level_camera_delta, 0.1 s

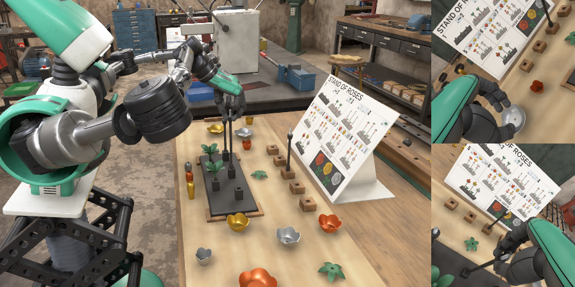R 25 358 914, 1 100 1, 99 -1 15, 5, tips 14 37 124, 23 56 126, 5 58 125, -10 43 56, -22 42 51. L 32 433 1227, 0 100 0, -95 0 30, 25, tips 15 -27 124, 24 -67 125, 6 -67 125, -10 -40 66, -22 -39 59. Base. Camera 598, -2 44 90, 100 4 0

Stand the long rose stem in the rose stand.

R499505499500500500495t502516494i498489496m500492497r500500500l500500500 L500500500500500500499t500500500i500500500m500500500r500500500l500500499 B500500500
